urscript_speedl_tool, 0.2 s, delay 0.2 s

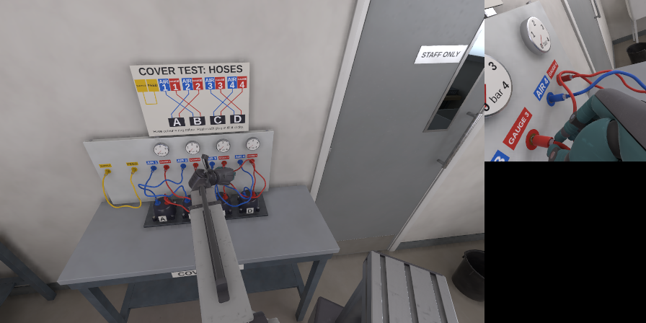R -91 629 822, -20 47 86, 98 17 13, 12, tips 22 39 122, 21 57 122, 4 74 123, -13 74 120, -28 76 107. Base. Head -64 35. Camera 1696, 0 58 82, 100 0 0

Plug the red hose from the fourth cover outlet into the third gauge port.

speedl(in_tool([0.004, 0.011, 0.003, 0.00, 0.00, 0.00]), a=5)
rq_move(255)
set_thumb([0.000, 0.000, 0.000])
set_index([0.000, 0.000, 0.000])
set_middle([0.000, 0.000, 0.000])
set_ring([0.000, 0.000, 0.000])
set_little([0.000, 0.000, 0.000])
set_base([0.000, 0.000, 0.00])
set_head([0.00, 0.00])
